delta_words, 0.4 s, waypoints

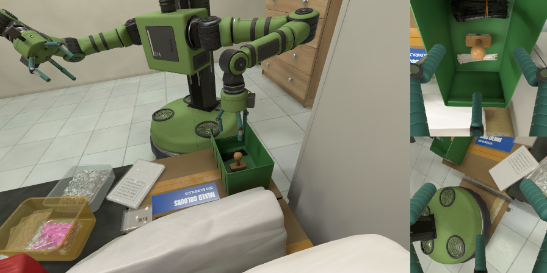R -464 178 607, 71 63 -31, -44 4 -90, 102. L 63 407 528, 1 100 -8, 75 4 66, 87. Camera 834, -6 62 78, 99 10 0

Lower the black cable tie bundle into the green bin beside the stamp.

R right 0 L right 9 up 76 near 42 tipnear 11 tipright 3 open 15
